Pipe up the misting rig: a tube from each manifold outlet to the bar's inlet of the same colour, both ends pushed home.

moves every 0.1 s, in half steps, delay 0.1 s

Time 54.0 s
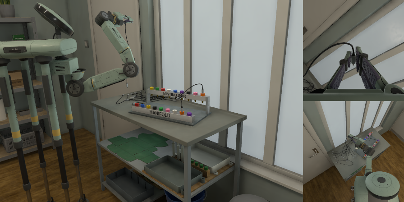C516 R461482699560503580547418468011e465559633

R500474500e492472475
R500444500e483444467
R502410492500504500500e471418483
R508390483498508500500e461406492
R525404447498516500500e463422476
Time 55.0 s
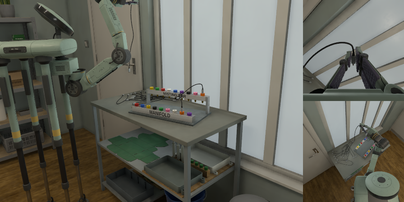C516 R474454671572509569543417466011e454535616

R551540395480506507500e470510398
R544584414485508511500e481546392
R532614438494510509500e499582405
R524628454502510507500e503604412
R517634465509514504500e500622418
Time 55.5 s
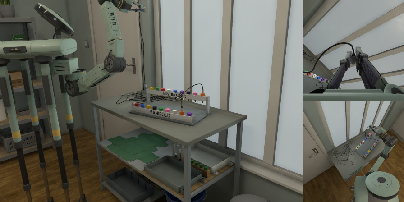C516 R486476647577521560546416470011e448549584

R516634467513516499500e498632434
R519632465518520494500e501650455
R526628463521522489500
R536626455523524483500
R544616445522524479500e471688501
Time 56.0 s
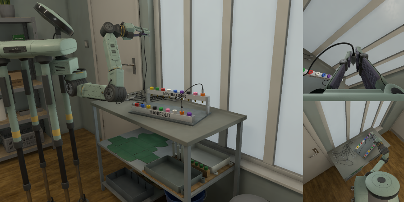C516 R492511636588504547531420448011e446591572

R555602435520522478500e463684524
R564592425518518478500
R570584414509508482500
R571580412500500490500
R569586412503496497500
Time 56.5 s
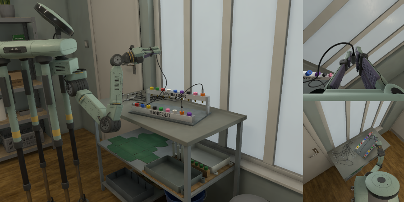C516 R507533619592484536512423437011e435627578

R566592415510494502500
R560594424524494512500
R555600425537496524500
R550598430548500530500
R547594433553500534500
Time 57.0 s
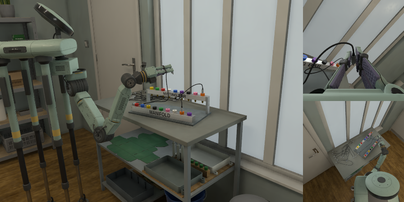C516 R523558597592486537522440423011e423644584

R549596436555500536500
R548600438553500536500
R547606444546500532500
R545612451539502526500
R540606462527502517500
